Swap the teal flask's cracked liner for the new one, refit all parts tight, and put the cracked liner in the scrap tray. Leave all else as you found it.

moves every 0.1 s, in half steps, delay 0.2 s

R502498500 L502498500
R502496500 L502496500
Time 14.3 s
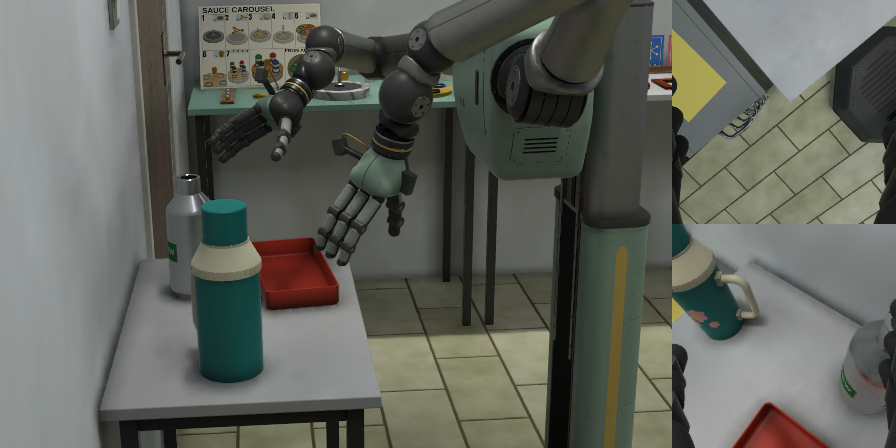C518 R458629746447551432424507565127t500425645i523574647m500574647r477574647e523608863 L510639644476596516565504576126t500576645i523426647m500426647r477426647e590532608

R502488501e500490500 L502488501e498490499
R502476501e500478500 L502478501e496478499
R502466501e500468500 L502468500e496466499
R504460499e498462499 L504460499e498460500
R502450500e495458497 L502450501e502456501
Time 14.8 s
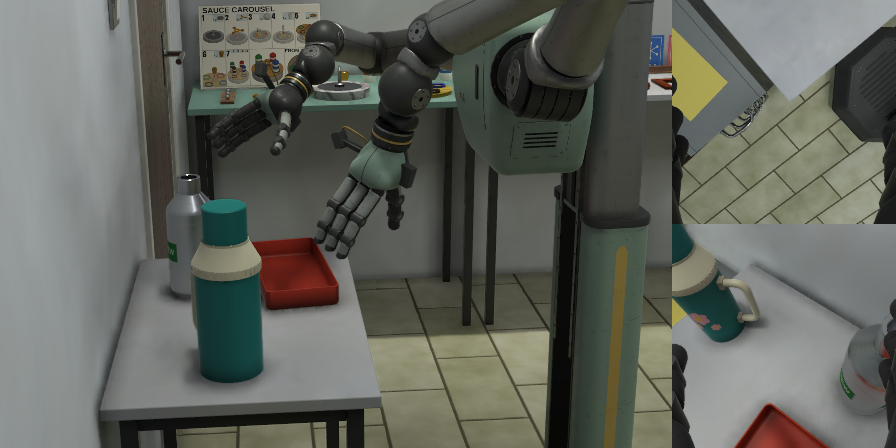C518 R458626746447551432424507565127t500425645i523574647m500574647r477574647e523606863 L510635644476596516565504576126t500576645i523426647m500426647r477426647e590530608

R502448500e495458497 L502448501e503456503
R502454501e498460499 L502454500e500458502
R502458501e500460500 L502458500e498460499
R502460501e500460500 L502458500e496460499
R502458500e500460498 L502456500e498458499
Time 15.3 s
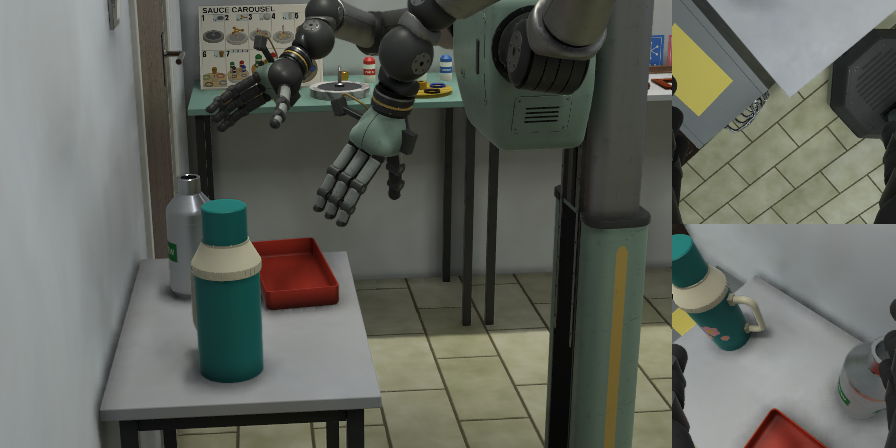C518 R458613746447551432424507565127t500425645i523574647m500574647r477574647e522594863 L510623644476596516565504576126t500576645i523426647m500426647r477426647e591518609

R502458500e498460499 L502458501e496458499
R502458500e500458500 L502460501e496458499
R502458501e500460500 L502458501e496460499
R502456501e500460500 L502456500e498458500
R502460501e500460500 L502460500e496460499
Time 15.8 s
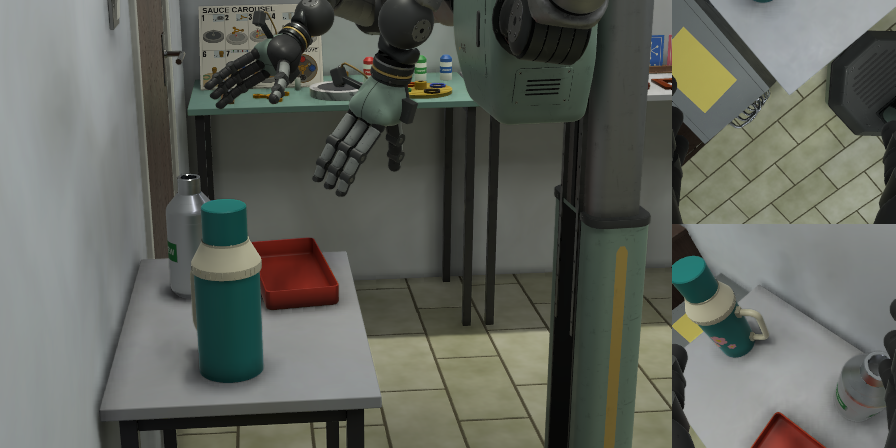C518 R458602746447551432424507565127t500425645i523574647m500574647r477574647e522583863 L510611644476596516565504576126t500576645i523426647m500426647r477426647e591507608

R502460500e500462498 L502460501e496460499
R502458500e500462498 L502458501e496460499
R502456500e500458498 L502456500e498458500
R502458501e500460500 L502458500e496458499
R502458501e500460500 L502458501e496458499
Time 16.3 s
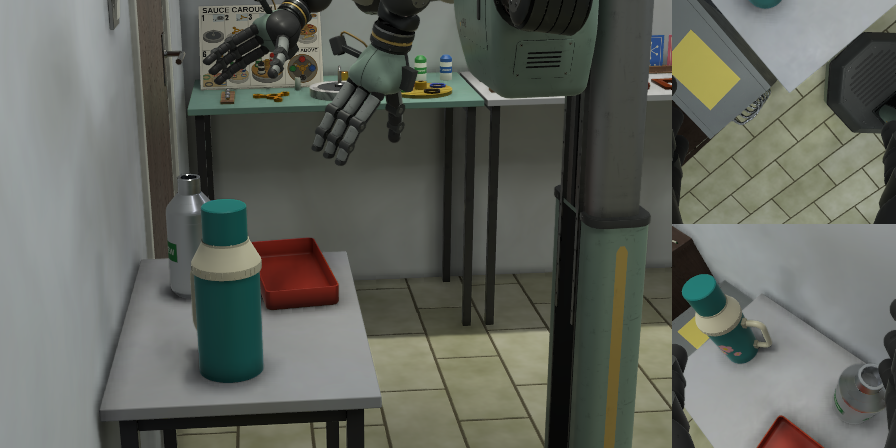C518 R458591746447551432424507565127t500425645i523574647m500574647r477574647e522572863 L510600644476596516565504576126t500576645i523426647m500426647r477426647e591496608

R502456501e500458500 L502458501e496458499
R502458501e500460498 L502458500e498460499
R502462500e500462500 L502462500e496460499
R504470499e502466500 L504470501e491464496
R502480501e502476500 L504482501e491476496
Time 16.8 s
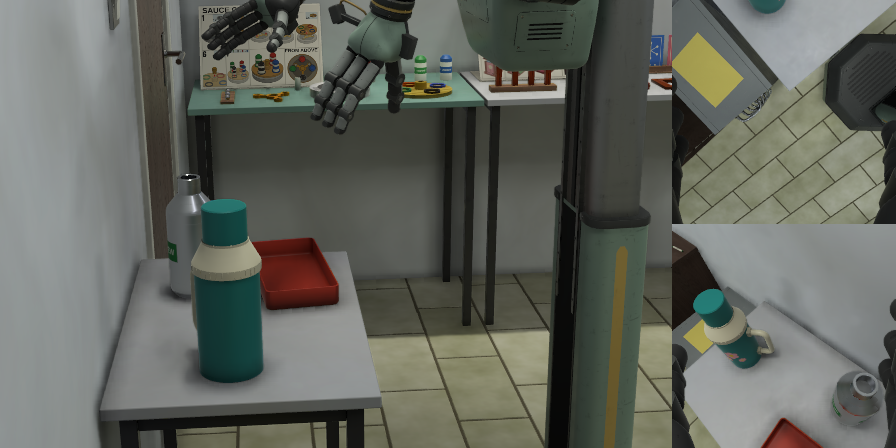C518 R458579746447551432424507565127t500425645i523574647m500574647r477574647e522560863 L510589644476596516565504576126t500576645i523426647m500426647r477426647e591484608

Le495490497
hold
L502496500
hold
R504496499
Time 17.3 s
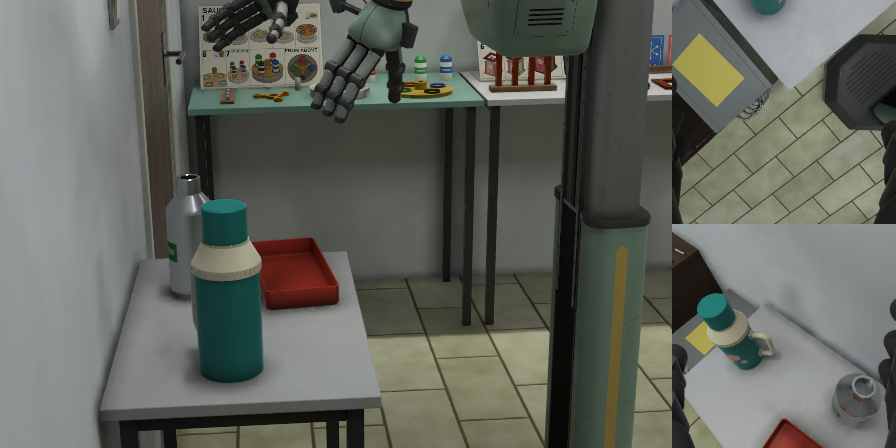C518 R458577746447551432424507565127t500425645i523574647m500574647r477574647e523555863 L510586644476596516565504576126t500576645i523426647m500426647r477426647e590479608

B500501501
B501509507
B503523517
B505538528
B505546534
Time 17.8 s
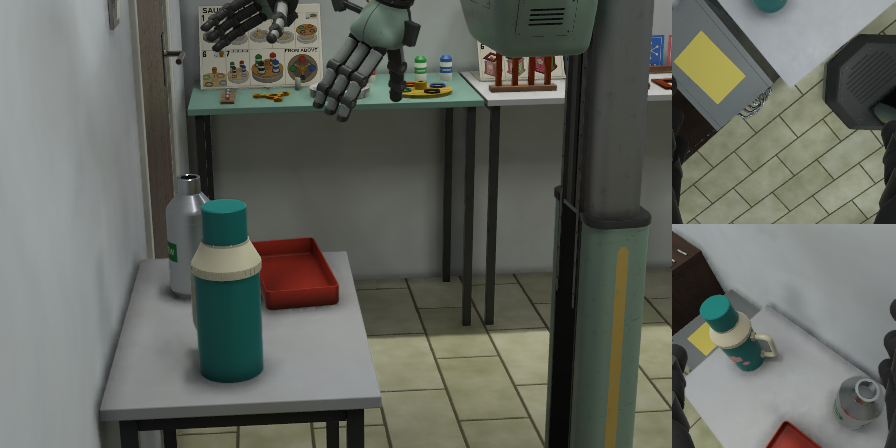C518 R458576743448550431423507564127t500425645i523574647m500574647r477574647e522555861 L511585642476596515564504577126t500576645i523426647m500426647r477426647e591479606

B505547535
B505541531
B503528521
B501511509
hold
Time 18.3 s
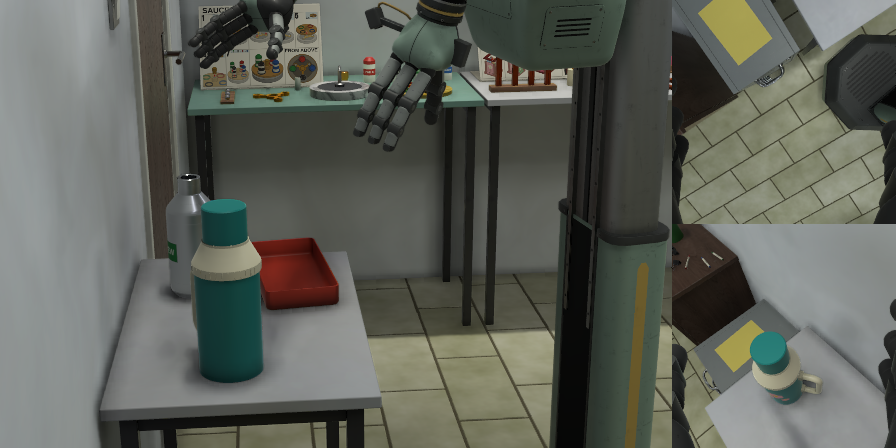C518 R459576699456551426416506554127t500425645i523574647m500574647r477574647e508555829 L524586605474596513554503584126t500576645i523426647m500426647r477426647e607479584

hold
hold
hold
hold
hold
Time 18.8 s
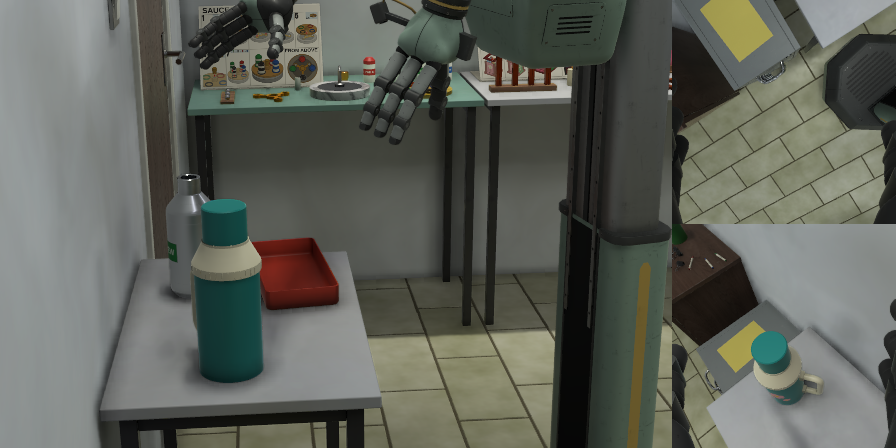C518 R459576702457550425416507554127t500425645i523574647m500574647r477574647e507555826 L524585609474596512553504584126t500576645i523426647m500426647r477426647e609479582

hold
hold
hold
R500498500489512480500t500501500i500499500m500499500r500499500 L490500509511486502500
R500496492478526460500t500505500i500495500m500495500r500495500 L477504508523470501500
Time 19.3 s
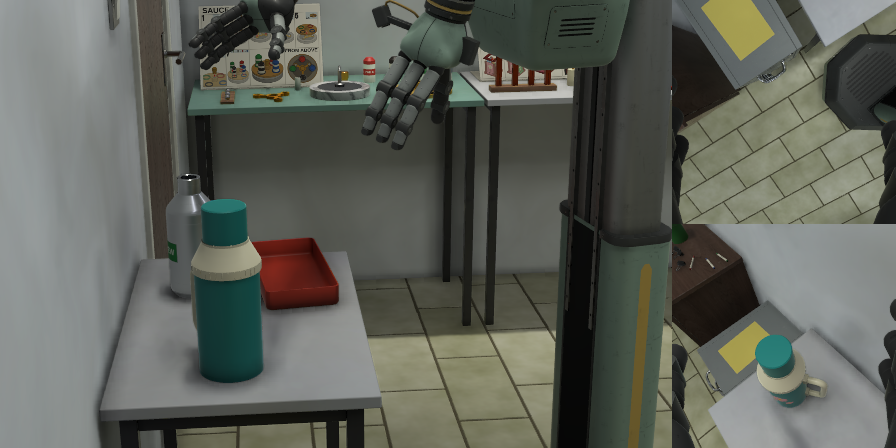C518 R459576700457551426416507554127t500425645i523574647m500574647r477574647e506555825 L525585606474596512553504585126t500576645i523426647m500426647r477426647e609479582

R503504485469536442500t500508500i500492500m500492500r500492500 L469508508533456500500
R503514485462544429500t500510500i500490500m500490500r500490500 L463510509539446499500
R503520487461548425500t500510500i500490500m500490500r500490500 L462510511543442498500
R502522491461550423500t500508500i500491500m500491500r500491500 L460508514546442495500
R502522493461548423500t500507499i500496499m500496499r500496499 L462508513548444493500
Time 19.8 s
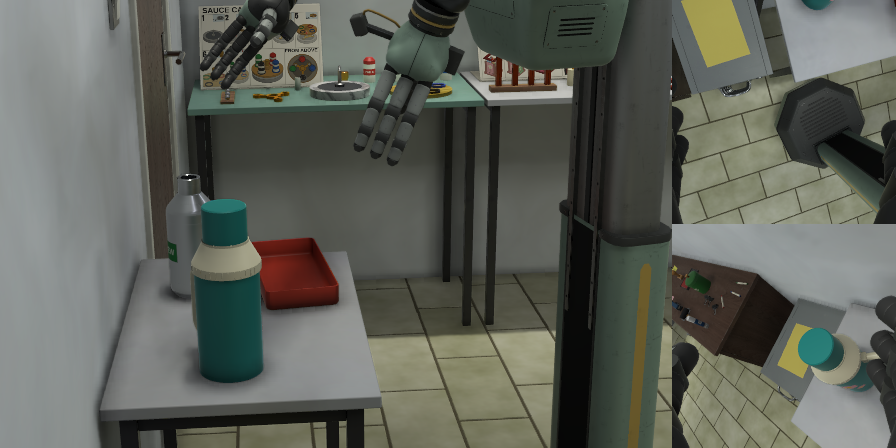C518 R459578697458552425451556566112t500434646i523563647m500563647r477563647e505557823 L517587609467591526519479596126t500576645i523426647m500426647r477426647e608487575

R502520491461548423500t500502500i500501500m500501500r500501500 L464510511547444491500
R500522492463550423500t500504501i500496500m500496500r500496500 L463512509549444488500
R500522492463550423500t500497500i500498500m500498500r500498500 L465514507550444486500
R502522489463550423500t500500499 L466516504551446481500
R502522491463552423500t500505500i500498500m500498500r500498500 L466516504553446479500
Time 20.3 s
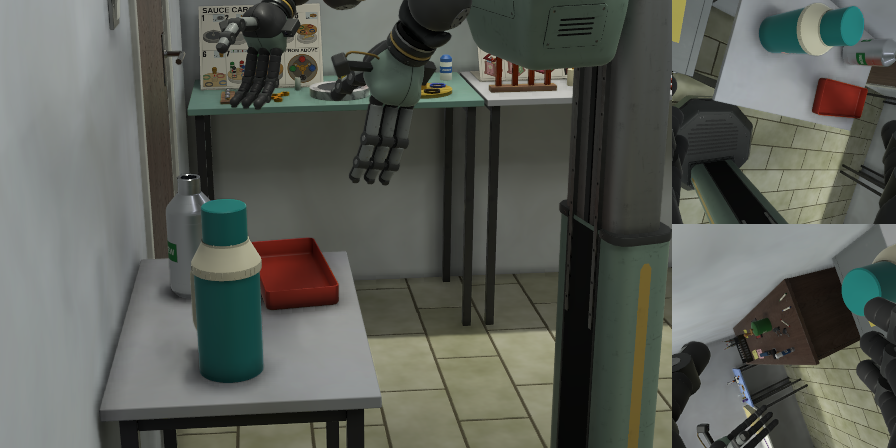C518 R459585694461553425533584542098t500441646i523557647m500557647r477557647e504563820 L505590612456578544467440573126t500576645i523426647m500426647r477426647e608505566

R500522492465552422500t500516501i500493501m500493501r500493501 L466518504554448479500
R500522492465550422500t500501500i500501500m500501500r500501500 L470520503554450479500
R502522491465550422500t500497499 L472524505557450474500
R502522493465550422500e502518489 L472526505559452471500
R502520493467550422500 L474528502559454471500
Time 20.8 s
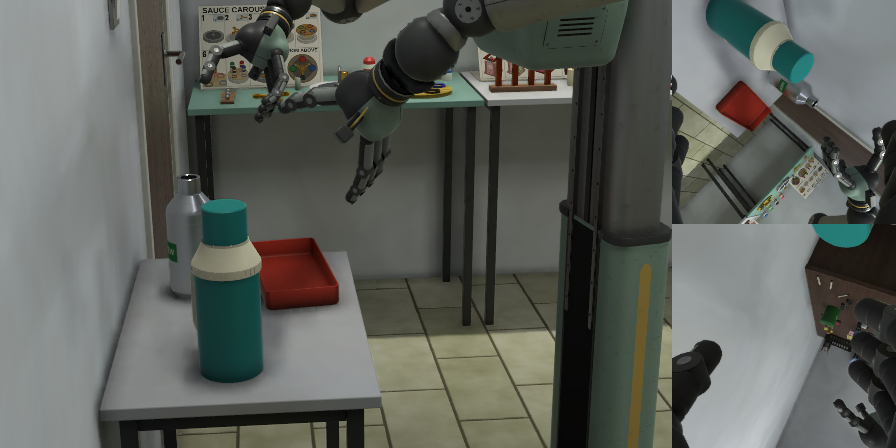C518 R459591691464554424590540486089t500447646i523553647m500553647r477553647e504570816 L495596613446563556430430511126t500576645i523426647m500426647r477426647e607525561

R502522491467552422500 L474530502561454471500
R500522492469552421500 L476532504562456468500
R500522492469552421500 L477536508564458466500
R501522494469552421500 L479538507564460466500
R501524494469552421500 L480542509566460466500
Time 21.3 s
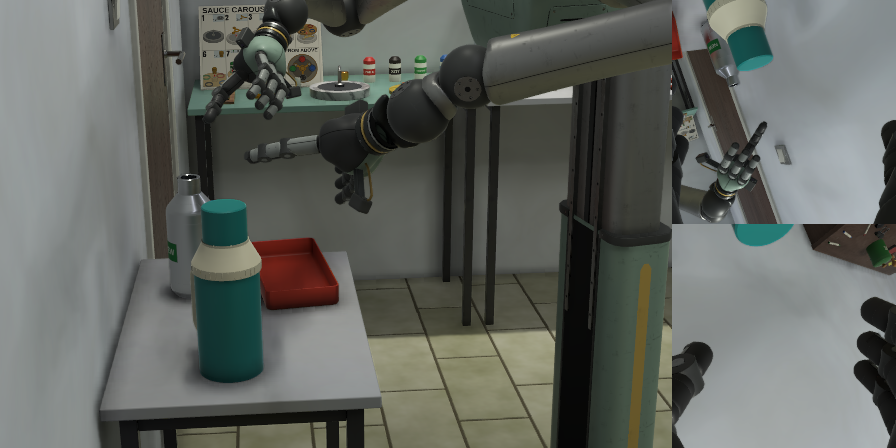C518 R459598689467556424573463442096t500442645i523556647m500556647r477556647e505576813 L487604614436546562423466446126t500576645i523426647m500426647r477426647e607546561

R501522494469552423500 L482542511567462463500
R502522491470552421500 L482546512569464463500
R502522491470552421500 L485550514569466463500
R500522492470554421500 L486552518569468463500
R501522494472554420500 L489554521573468462500
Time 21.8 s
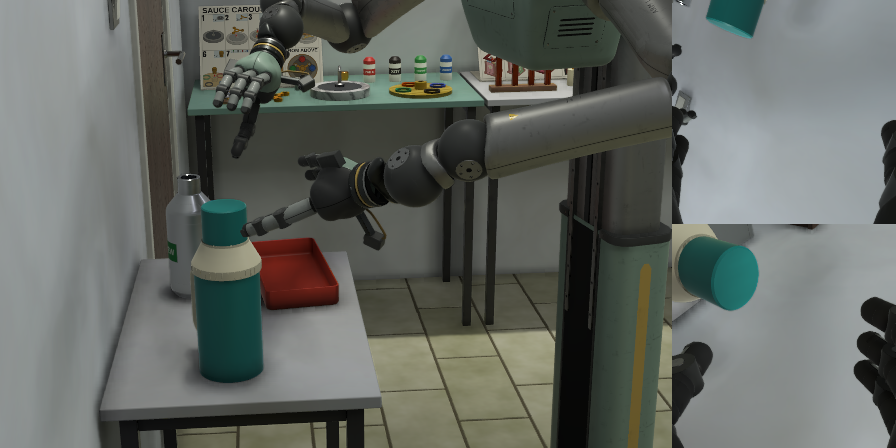C518 R458604686471556423494418443097t500442645i523556647m500556647r477556647e507583809 L481617617427530562449535422126t500576645i523426647m500426647r477426647e608570567

R501522494472552420500 L490556525575470461500
R500522492473552422500 L491558529573472462500
R498522492475554422500 L493562532575472461500
R500522492474554420500 L494562536577474461500
R500520492475554422500 L496562542577476461500
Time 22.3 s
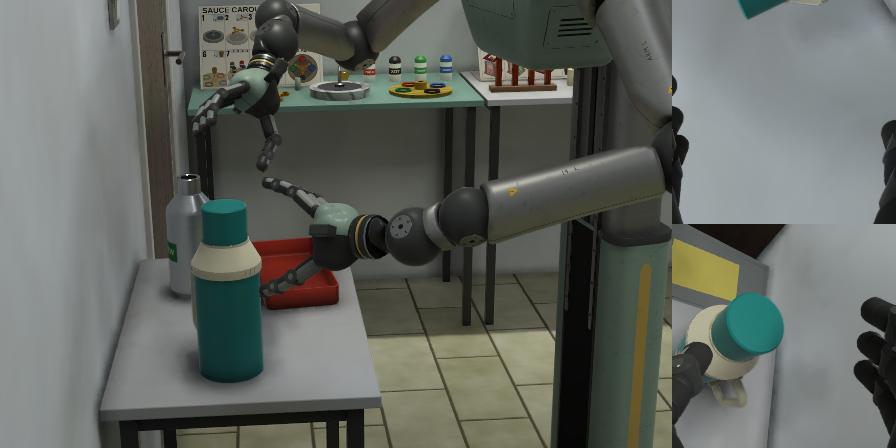C518 R458611683474557422419443487097t500442645i523556647m500556647r477556647e510591803 L477632623419518556492591460126t500576645i523426647m500426647r477426647e609592582

R501518494481544437500 L499560548577478463500
R501512496487532454500e505512486 L500560551579478462500
R501506498491518473500e501504494 L502562557579478462500
L502560561579478462500
L504558569582480464500
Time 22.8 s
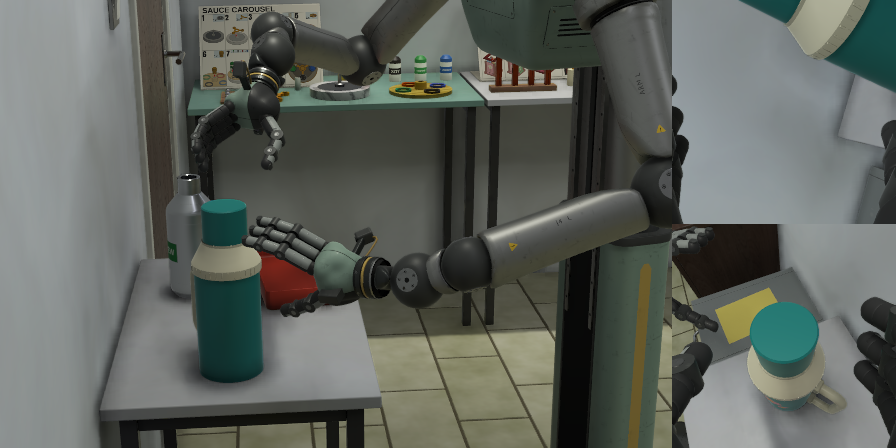C518 R458616681475557422404499529097t500442645i523556647m500556647r477556647e513598797 L476649635413511548529590534126t500576645i523426647m500426647r477426647e610609603

L507554572582482466500
L508552574580482466500
L507546572575484469500
L506534558558488476500
L504522542539492484500
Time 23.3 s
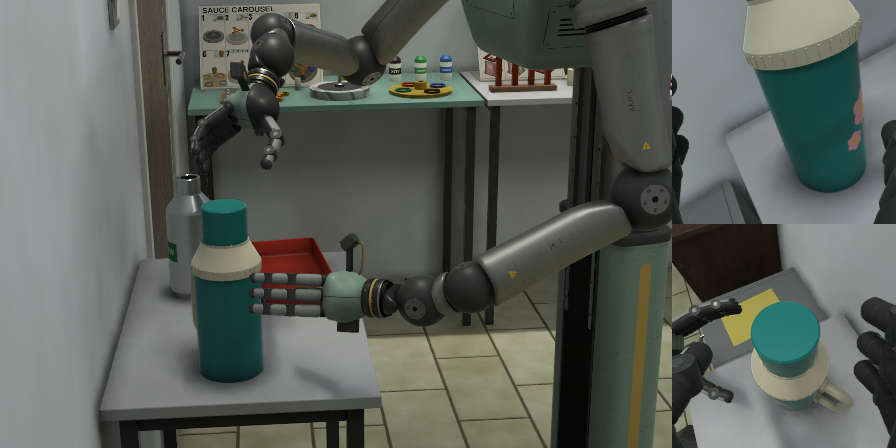C518 R457616681476557422405501530097t500442645i523556647m500556647r477556647e513598797 L477664654408509538539527588126t500576645i523426647m500426647r477426647e610619630

L503510520520496491500
L503502503
L502498500500500500500
hold
L502498500
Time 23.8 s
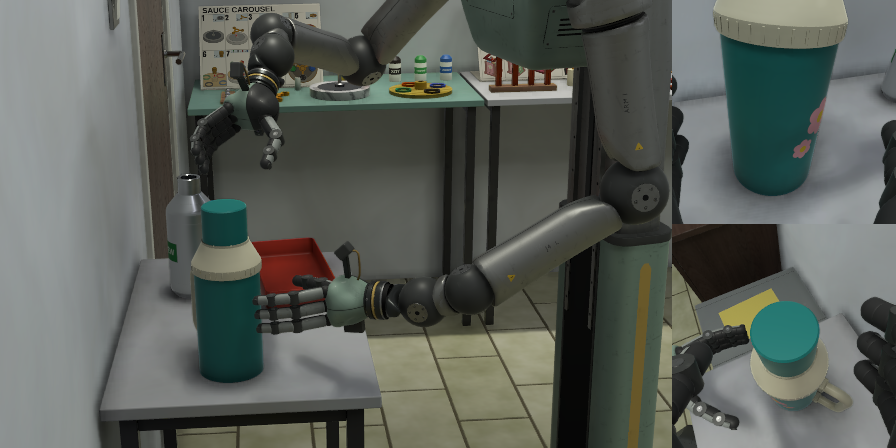C518 R457616681476557422405500530097t500442645i523556647m500556647r477556647e513598797 L477669662407509536536500593126t500576645i523426647m500426647r477426647e609621641

hold
R504496499 L503498497
L505496497
hold
R504498499
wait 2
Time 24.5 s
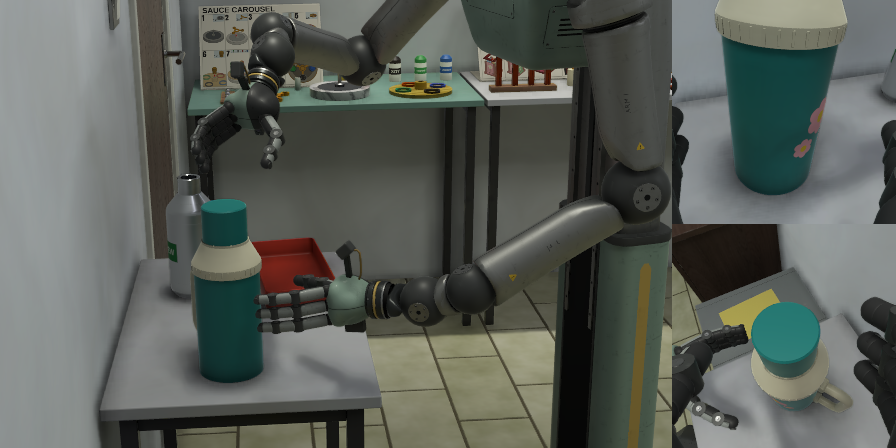C518 R457616681475557422405500530097t500442645i523556647m500556647r477556647e513598797 L478668661407509536536500593126t500576645i523426647m500426647r477426647e610621641

R501508494 L490500502
R501520485 L477502506
R498532476 L459506510
R497540470 L448508513
R495546472 L443506518
R496548474 L443504520
